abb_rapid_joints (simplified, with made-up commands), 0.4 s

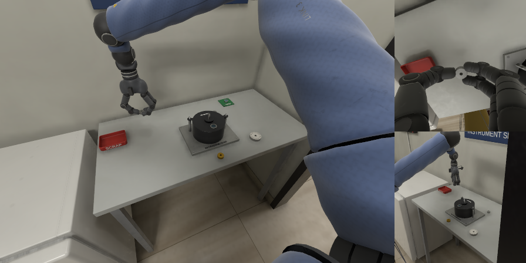R joints 119 6 -118 89 -67 29 -87, 791 92 123, -1 -1 -100, -20 -98 1, 12, tips 0 -20 158, 15 15 160, -15 15 159. Torso joints 588. Base. Head -13 43. Camera 138 -21 569, 71 -17 -68, -23 -97 0
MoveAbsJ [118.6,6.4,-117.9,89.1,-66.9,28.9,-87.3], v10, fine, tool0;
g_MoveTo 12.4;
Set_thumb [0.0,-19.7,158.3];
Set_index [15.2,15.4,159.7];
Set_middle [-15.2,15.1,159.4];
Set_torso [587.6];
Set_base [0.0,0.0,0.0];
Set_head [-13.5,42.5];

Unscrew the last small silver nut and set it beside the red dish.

MoveAbsJ [110.5,2.9,-115.8,84.0,-67.9,22.7,-63.2], v300, fine, tool0;
g_MoveTo 0.0;
Set_thumb [0.0,-11.7,155.1];
Set_index [15.2,8.1,156.0];
Set_middle [-15.2,9.0,157.1];
Set_base [0.0,0.1,0.0];
